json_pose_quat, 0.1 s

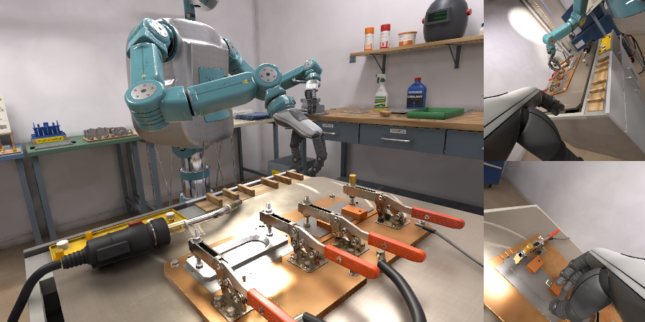R 534 -341 931, 1 0 -100, 89 -45 1, 22, tips 15 28 124, 24 65 125, 7 66 125. L 424 285 1004, 4 -17 -98, -24 96 -18, 96, tips 15 12 123, 21 -106 124, 4 -106 125. Base. Camera 670 -1003 1119, -40 88 -24, 92 40 -6
{"right": {"position": [0.534, -0.341, 0.931], "rotation": [0.004, 0.852, 0.523, 0.002], "gripper": 0.022, "thumb": [0.015, 0.028, 0.124], "index": [0.024, 0.065, 0.125], "middle": [0.007, 0.066, 0.125]}, "left": {"position": [0.424, 0.285, 1.004], "rotation": [0.010, -0.120, 0.989, -0.089], "gripper": 0.096, "thumb": [0.015, 0.012, 0.123], "index": [0.021, -0.106, 0.124], "middle": [0.004, -0.106, 0.125]}, "base": [0.000, 0.000, 0.000]}

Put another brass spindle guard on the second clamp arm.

{"right": {"position": [0.487, -0.371, 0.928], "rotation": [0.000, 0.847, 0.531, -0.003], "thumb": [0.015, 0.029, 0.124]}, "left": {"position": [0.424, 0.284, 1.004], "rotation": [0.010, -0.120, 0.989, -0.088]}}
